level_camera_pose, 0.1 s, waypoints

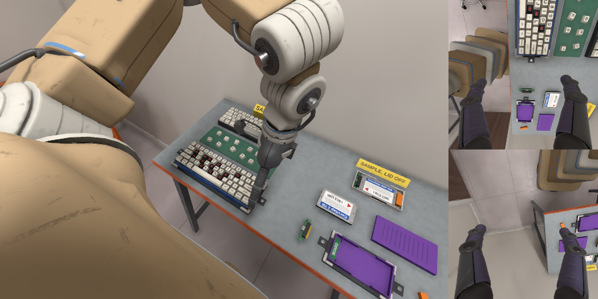R 514 351 -186, 0 100 0, -67 0 74, 126, tips 0 -74 146, 0 74 147. L 94 397 245, 0 100 0, 51 0 86, 126, tips 0 75 146, 0 -74 147. Base. Head 48 50. Camera 571, 0 77 64, 100 0 0
R628588204500600500433500574126t500500500i500500500 L524599311500600500551500586126t500500500i500500500 B500500500 E500500

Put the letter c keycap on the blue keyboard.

R628588203500600500433500574126 L520601316500600500528500596126 E499500
